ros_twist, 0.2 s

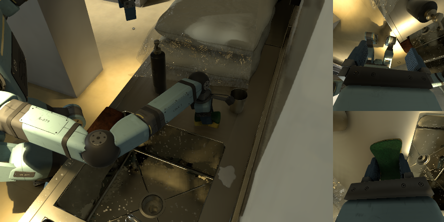R 761 -429 336, 21 -13 -97, -52 -86 0, 45. L 588 -46 622, 0 0 -100, 0 -100 0, 94. Camera 400 -1028 1144, 21 63 -75, 93 -35 -4

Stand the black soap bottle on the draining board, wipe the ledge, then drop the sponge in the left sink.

right_twist: {linear: {x: -0.002, y: -0.223, z: 0.000}, angular: {x: -0.01, y: -0.01, z: -0.33}}
right_gripper: {position: 0.042}
left_twist: {linear: {x: 0.000, y: 0.000, z: 0.000}, angular: {x: 0.00, y: 0.00, z: 0.00}}
left_gripper: {position: 0.094}
